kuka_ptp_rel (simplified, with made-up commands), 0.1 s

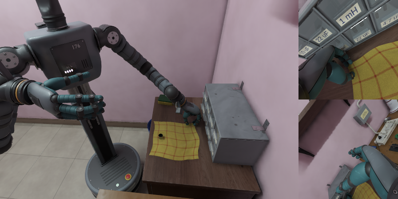R joints 28 33 -8 139 -124 64 -80, 416 -34 444, 14 98 -10, 98 -15 -10, 96, tips 15 -12 123, 21 106 124, 4 106 125, -13 107 122, -28 104 102. L joints 1 39 -11 96 5 -75 71, 412 385 19, -1 -1 -100, -59 -81 1, 21, tips 15 -29 124, 24 -65 125, 7 -65 125, -10 -40 66, -21 -39 60. Torso joints 746. Camera 764 -106 642, -65 44 -61, 61 79 -8

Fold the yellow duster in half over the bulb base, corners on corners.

L: PTP_REL {A1 -0.26, A2 0.00, A3 0.05, A4 0.03, A5 -0.08, A6 0.18, A7 0.10}
L: GRIP(21.3)
